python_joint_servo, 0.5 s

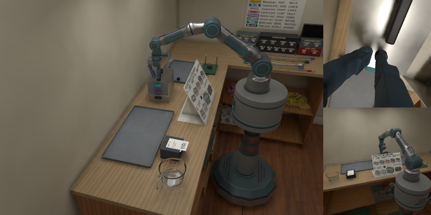R joints -9 48 65 0 67 -88, 715 102 194, 0 0 -100, -99 -11 0, 11. Torso joints 251. Base. Camera 153 1696 1116, 26 -77 -58, -95 -30 -3
arm.servo_j([-0.149, 0.843, 1.138, -0.003, 1.162, -1.527])
arm.gripper.move(0.011)
torso.move(0.251)
base.move(0.000, 0.000, 0.000)

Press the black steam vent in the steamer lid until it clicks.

arm.servo_j([-0.149, 0.831, 1.157, -0.004, 1.152, -1.527])
